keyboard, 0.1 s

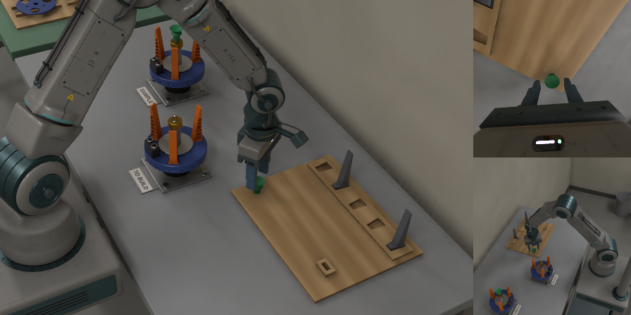R 83 1058 1109, 0 100 0, -46 0 -89, 48. Base. Camera 1113, 2 67 74, 100 -4 0

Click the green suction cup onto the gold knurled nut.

> f5
